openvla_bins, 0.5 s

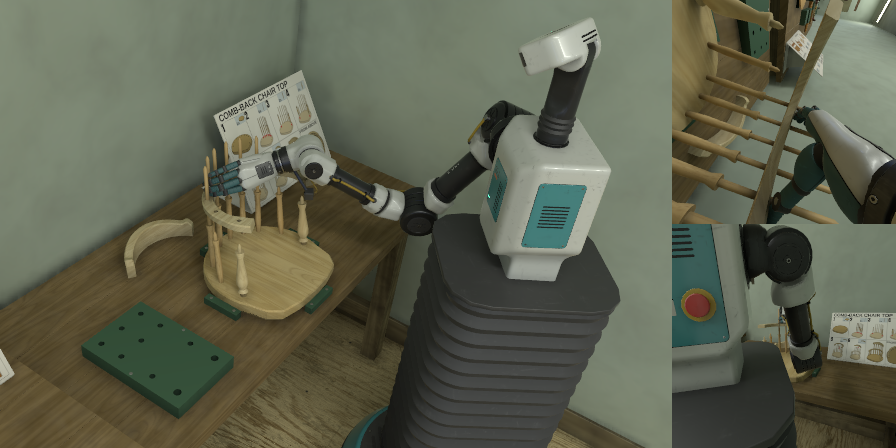R -272 -106 1780, -81 5 59, -52 43 -74, 96, tips 7 -29 112, 15 124 111, 4 125 113, -12 126 109, -30 122 87. Base. Camera 1244, 12 -79 -60

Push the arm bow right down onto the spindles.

127 132 131 128 128 128 255 127 128 128 128 128 128 128 129 128 128 128 128 128 128 128 128 128 128
